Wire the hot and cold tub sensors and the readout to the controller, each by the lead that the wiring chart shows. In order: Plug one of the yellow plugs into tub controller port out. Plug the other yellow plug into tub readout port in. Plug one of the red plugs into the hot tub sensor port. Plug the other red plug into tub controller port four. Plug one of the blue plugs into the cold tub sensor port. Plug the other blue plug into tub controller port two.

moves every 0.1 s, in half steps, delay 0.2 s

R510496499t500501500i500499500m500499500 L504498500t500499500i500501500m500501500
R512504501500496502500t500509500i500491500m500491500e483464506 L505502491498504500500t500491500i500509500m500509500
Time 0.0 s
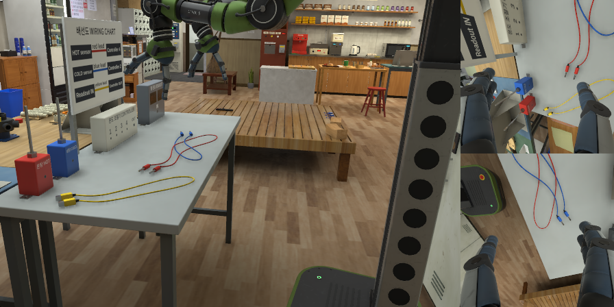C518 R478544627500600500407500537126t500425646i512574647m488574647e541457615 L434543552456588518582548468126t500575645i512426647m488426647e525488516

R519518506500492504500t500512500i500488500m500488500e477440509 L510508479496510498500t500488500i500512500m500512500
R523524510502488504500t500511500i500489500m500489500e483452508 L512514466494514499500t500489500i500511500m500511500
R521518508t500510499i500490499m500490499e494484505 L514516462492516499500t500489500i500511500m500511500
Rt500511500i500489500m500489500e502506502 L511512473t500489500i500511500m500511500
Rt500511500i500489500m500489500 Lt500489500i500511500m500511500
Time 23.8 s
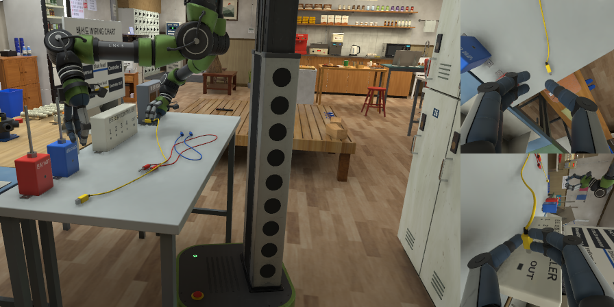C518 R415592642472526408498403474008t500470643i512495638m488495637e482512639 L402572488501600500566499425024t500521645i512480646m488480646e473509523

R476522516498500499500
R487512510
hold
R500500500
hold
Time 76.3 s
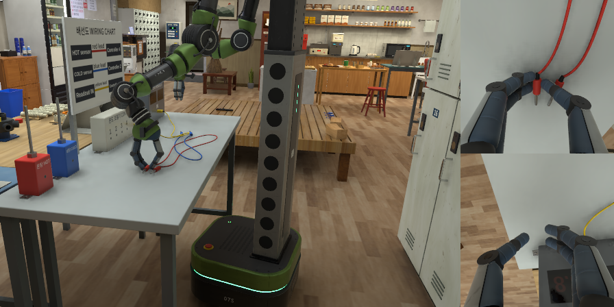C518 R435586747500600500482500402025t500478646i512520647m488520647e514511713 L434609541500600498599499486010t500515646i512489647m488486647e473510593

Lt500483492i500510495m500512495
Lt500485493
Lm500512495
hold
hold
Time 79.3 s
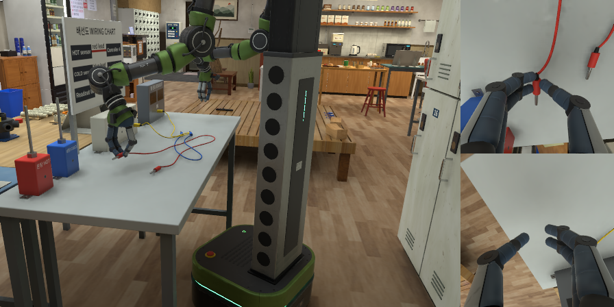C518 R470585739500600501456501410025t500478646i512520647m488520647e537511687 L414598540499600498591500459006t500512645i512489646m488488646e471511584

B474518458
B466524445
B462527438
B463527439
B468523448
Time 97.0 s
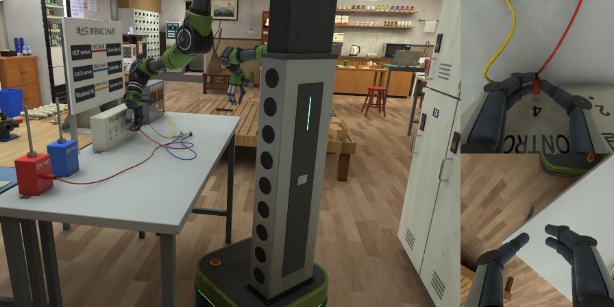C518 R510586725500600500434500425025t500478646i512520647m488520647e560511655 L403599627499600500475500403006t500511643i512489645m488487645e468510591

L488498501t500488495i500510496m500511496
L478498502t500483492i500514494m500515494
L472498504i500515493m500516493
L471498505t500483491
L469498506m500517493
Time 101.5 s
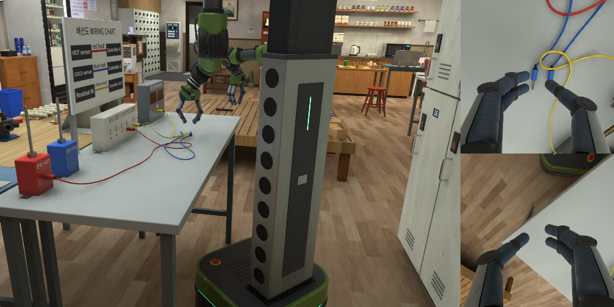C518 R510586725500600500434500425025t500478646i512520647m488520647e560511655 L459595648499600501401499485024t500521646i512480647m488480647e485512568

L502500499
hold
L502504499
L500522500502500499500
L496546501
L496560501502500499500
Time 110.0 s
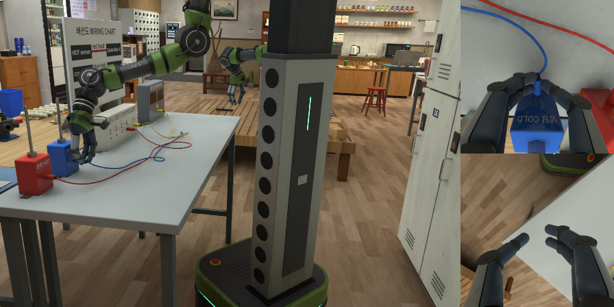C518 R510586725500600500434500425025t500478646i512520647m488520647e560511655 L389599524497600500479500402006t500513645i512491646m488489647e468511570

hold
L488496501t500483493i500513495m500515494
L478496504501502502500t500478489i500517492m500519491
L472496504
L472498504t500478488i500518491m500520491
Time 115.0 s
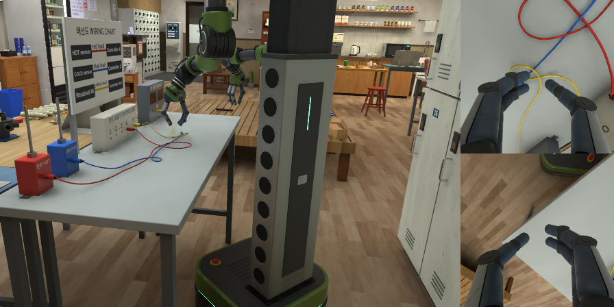C518 R510586725500600500434500425025t500478646i512520647m488520647e560511655 L445594636500600500405500467024t500521646i512480647m488480647e489511564

L517500532503512500500
hold
hold
hold
hold
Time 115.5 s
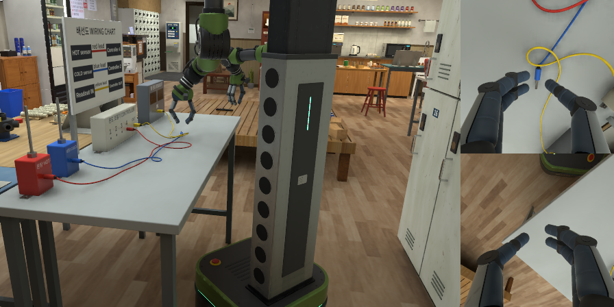C518 R510586725500600500434500425025t500478646i512520647m488520647e560511655 L451594647499600502402499481024t500521646i512480647m488480647e486512569

hold
L496524508
L494546518499502498500
L493560521
L494558518
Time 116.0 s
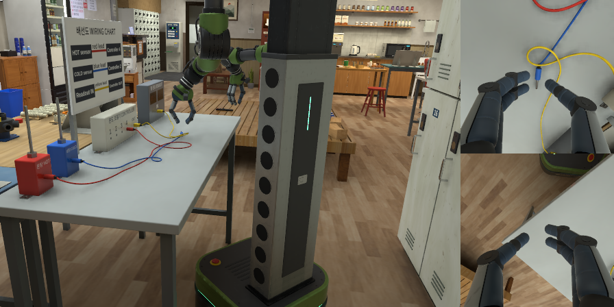C518 R510586725500600500434500425025t500478646i512520647m488520647e560511655 L451595647499600502402499481024t500521646i512480647m488480647e486512569

L496548508
L498536501
L503522490
L505510484
L504502479
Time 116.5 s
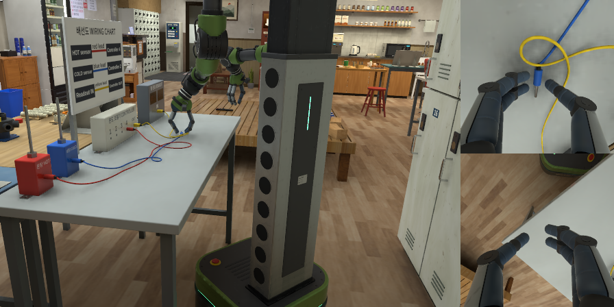C518 R510586725500600500434500425025t500478646i512520647m488520647e560511655 L449607650500600501402500482024t500521646i512480647m488480647e484512578

L504500482
L503502488
hold
hold
L501504494t500495500i500505500m500505500
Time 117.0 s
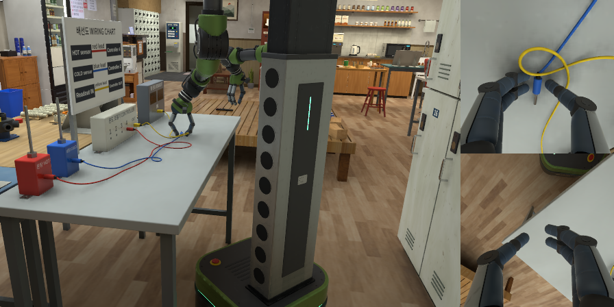C518 R510586725500600500434500425025t500478646i512520647m488520647e560511655 L450609647500600502402500482024t500521646i512480647m488480647e485512575

Lt500494500
Li500505500m500505500
Lt500494500i500506500m500506500
L502504496502500499500t500494500i500505500m500505500
Lt500494500i500506500m500506500
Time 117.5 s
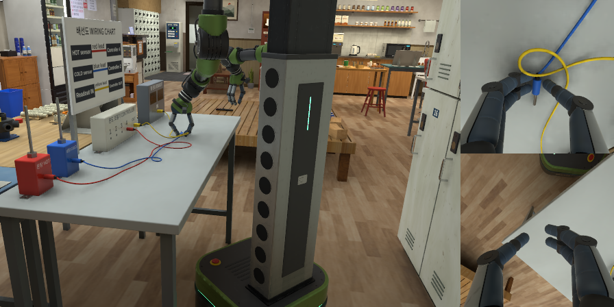C518 R510586725500600500434500425025t500478646i512520647m488520647e560511655 L450609647499600501402500482015t500517646i512485647m488485647e485512575

Lt500498500i500506500m500501500
Lt500499499i500506500
Lt500494498i500503499m500505499
Lt500488495i500507496m500509496
Lt500483493i500510495m500513495
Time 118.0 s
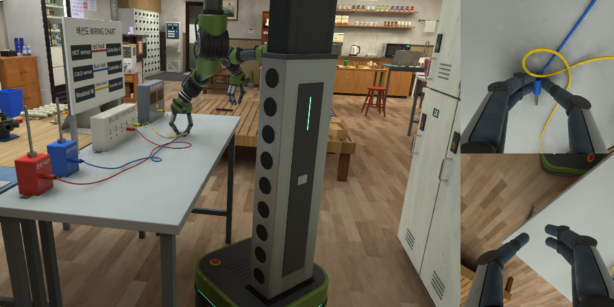C518 R510586725500600500434500425025t500478646i512520647m488520647e560511655 L450609647499600502402500482009t500515646i512491647m488487647e485512575

Lt500482492i500511494m500514494
L503500498i500511495
L503498498
L507498499
L514496502
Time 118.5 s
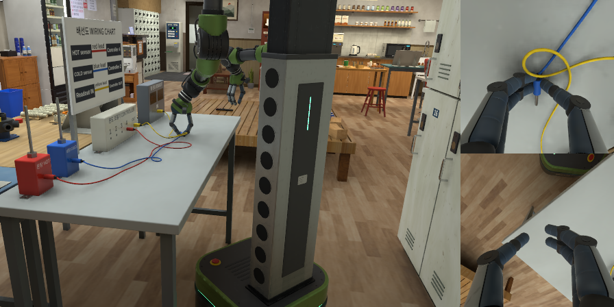C518 R510586725500600500434500425025t500478646i512520647m488520647e560511655 L450609647500600502402500482006t500513645i512491646m488489647e485512575

L527494502
L538492500
L551488493
L559484485
L558476467
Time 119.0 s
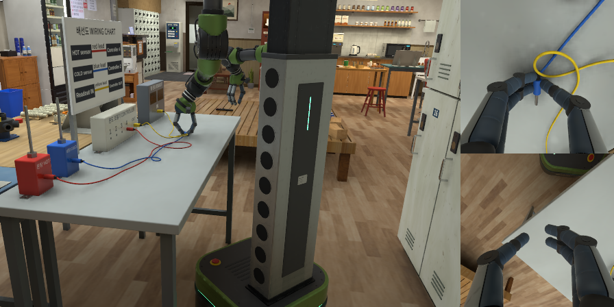C518 R510586725500600500434500425025t500478646i512520647m488520647e560511655 L455608647500600502402500482006t500513645i512491646m488489647e485512574

L549472452
L525466440499498498500
L504466434499494498500
L486468433500482500500
L476470433500470500500
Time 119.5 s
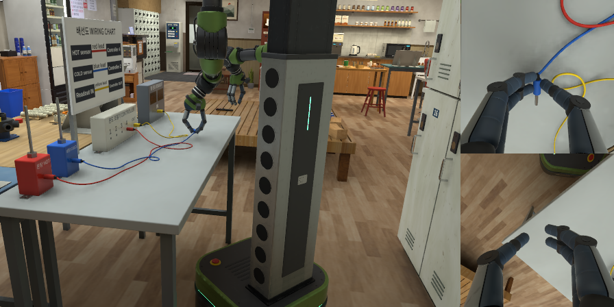C518 R510586725500600500434500425025t500478646i512520647m488520647e560511655 L464602638500600502402500481006t500513645i512491646m488489647e485511563

L465474436500462500500
L458478439500458500500
L450486443500458500500
L444490447498456501500
L439494454498456501500
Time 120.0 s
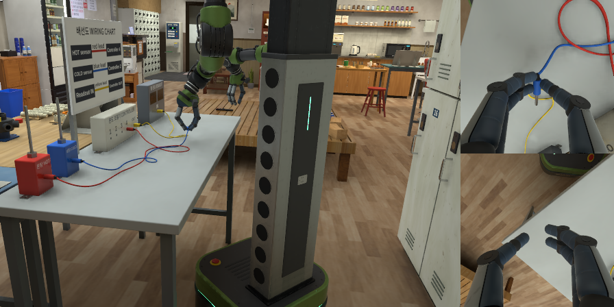C518 R510586725500600500434500425025t500478646i512520647m488520647e560511655 L458596624500600502409501458006t500513645i512491646m488489647e488509552

L435496459498458501500
L434500460498458501500
L434502460498458501500
L434502460498458501500
L432500462500458503500
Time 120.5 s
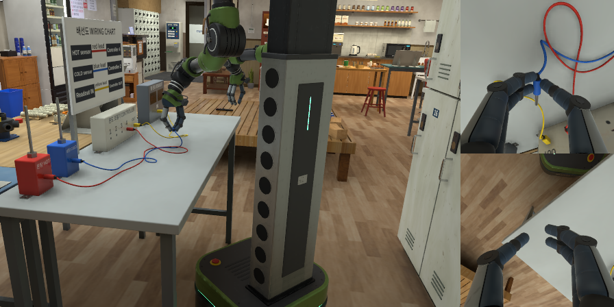C518 R510586725500600500434500425025t500478646i512520647m488520647e560511655 L443595614500600502428501430006t500513645i512491646m488489647e496509555

L432500462500458503500
L432502462498458501500
L432502464498458501500
L431504467498458501500
L432506472498458501500
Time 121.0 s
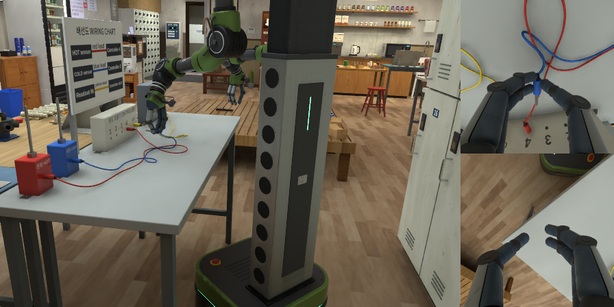C518 R510586725500600500434500425025t500478646i512520647m488520647e560511655 L428596606499600501454501411006t500513645i512491646m488489647e497511564

L435510475498460501500
L441512483498472501500
L451512490
L469508496500494500500
hold
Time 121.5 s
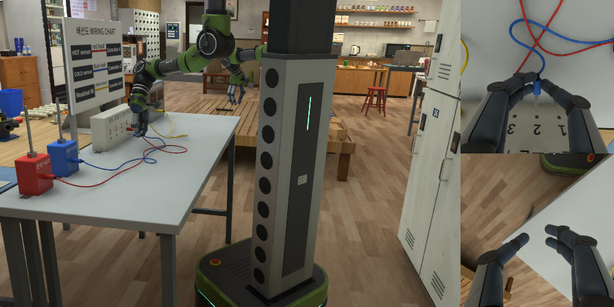C518 R510586725500600500434500425025t500478646i512520647m488520647e560511655 L413598600499600501481500402006t500513645i512491646m488489647e488512575

hold
hold
L491498502498504504500
L481500505499506506500
L475500507499506506500
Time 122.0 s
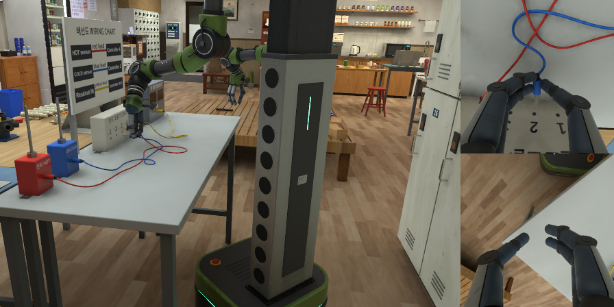C518 R510586725500600500434500425025t500478646i512520647m488520647e560511655 L410599600499600501482500402006t500513645i512491646m488489647e484512577

L478500504
L478498502
L478498502
L478498502
L480498503
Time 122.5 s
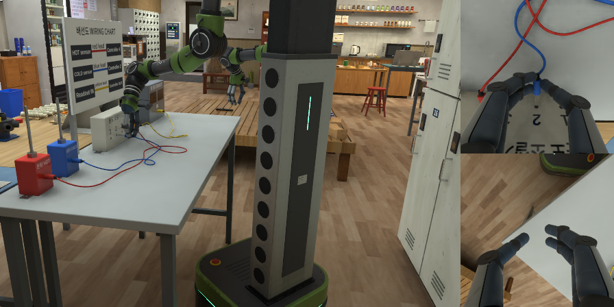C518 R510586725500600500434500425025t500478646i512520647m488520647e560511655 L405599601496600500480499402006t500513645i512491646m488489647e481512578

L478498504
L481498502
L487498503
hold
L496498501
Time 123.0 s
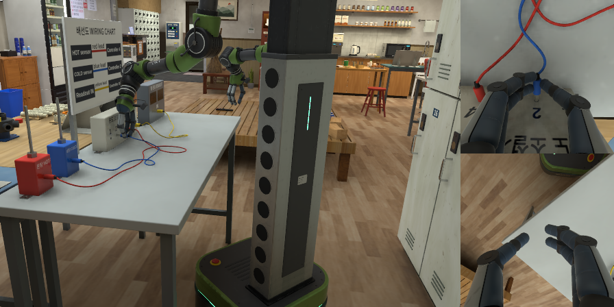C518 R510586725500600500434500425025t500478646i512520647m488520647e560511655 L401599602496600500479499402006t500513645i512491646m488489647e477512581

hold
hold
L487498500t500481491i500513494m500515493
L478498502502500499500t500476488i500517492m500519491
L474498502t500476487i500518491m500520490
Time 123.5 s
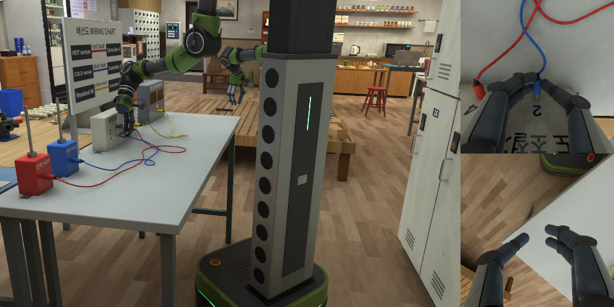C518 R510586725500600500434500425025t500478646i512520647m488520647e560511655 L400599602496600500480499402006t500513645i512491646m488489647e476512581

L472498504t500476487
L469498506
L468498505
L477498503
L487498503
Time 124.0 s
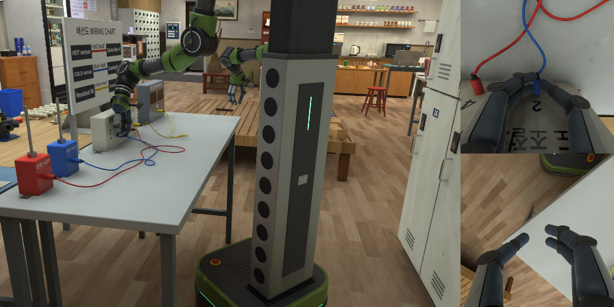C518 R510586725500600500434500425025t500478646i512520647m488520647e560511655 L397599602498600500480500402005t500511645i512491646m488488647e473511583

L498498501
L507498499
L509498498
L509500498
hold
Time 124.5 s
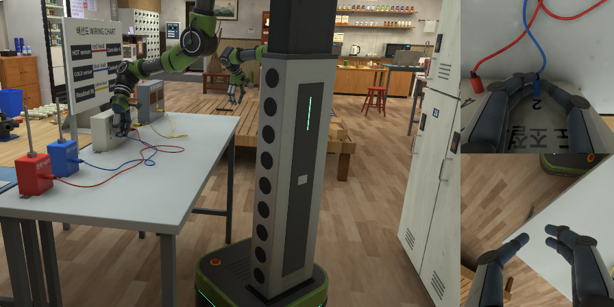C518 R510586725500600500434500425025t500478646i512520647m488520647e560511655 L397599603497600500480500402005t500511645i512491646m488488647e473511583

hold
L504498499t500477488m500520491
L500498500t500484492i500511494m500514493
L500496500t500498498i500499499m500501498
L500490500t500508500i500491500m500493499
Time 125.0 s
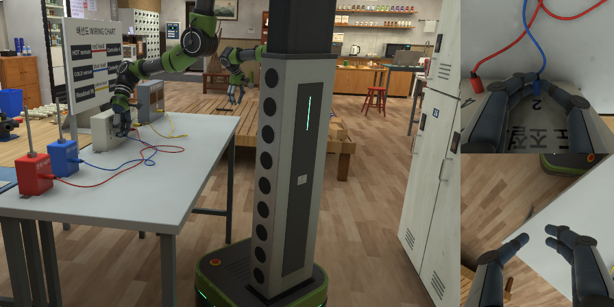C518 R510586725500600500434500425025t500478646i512520647m488520647e560511654 L397599602497600501480500402005t500511645i512491646m488488647e474512582

L504476499t500510501i500489501m500492500
L510460497t500510501i500490501m500491500
L522448496t500505501i500495501m500496501
L533444494i500499500
L547444492
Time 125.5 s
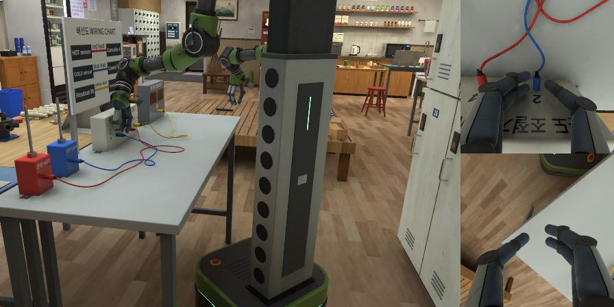C518 R510586725500600500434500425025t500478646i512520647m488520647e560511655 L397595602497600501479500402024t500521645i512480647m488480646e475512582

L554444491t500499500
L557450491
L554456491
L547466492
L539474492
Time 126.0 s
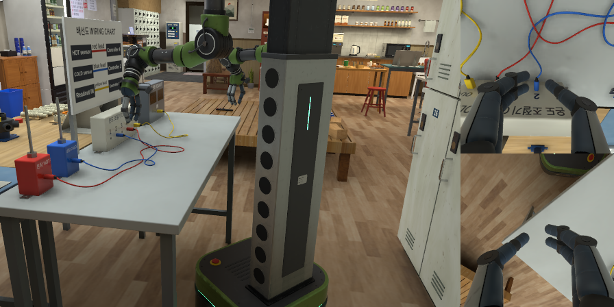C518 R510586725500600500434500425025t500478646i512520647m488520647e560511655 L408583601496600501479500402024t500521646i512480647m488480647e486512576

L526484495
hold
hold
L500500500
hold
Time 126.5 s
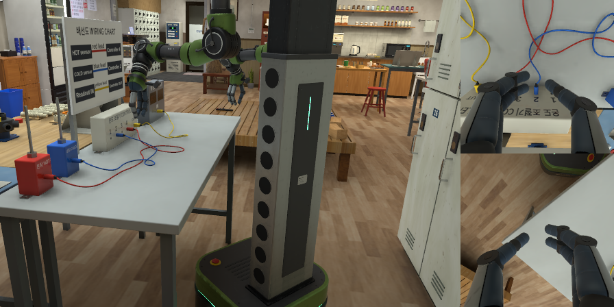C518 R510586725500600500434500425025t500478646i512520647m488520647e560511655 L414578600497600501479500402024t500521646i512480647m488480647e493512572

hold
hold
hold
hold
hold
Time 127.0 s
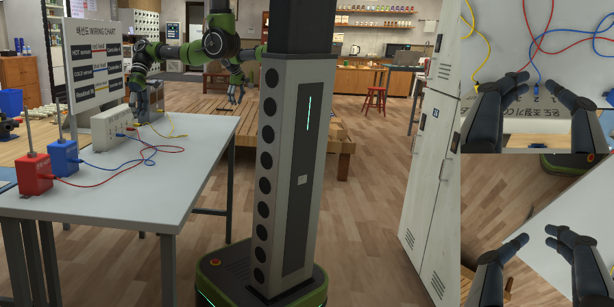C518 R510586725500600500434500425025t500478646i512520647m488520647e560511655 L414579600497600501479500402024t500521646i512480647m488480647e492512572

hold
hold
hold
hold
hold
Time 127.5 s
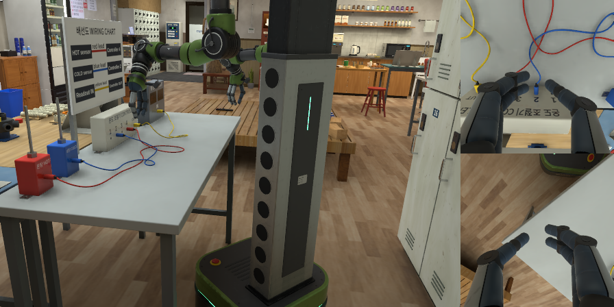C518 R510586725500600500434500425025t500478646i512520647m488520647e560511655 L414579600497600501479500402024t500521646i512480647m488480647e492512572

done
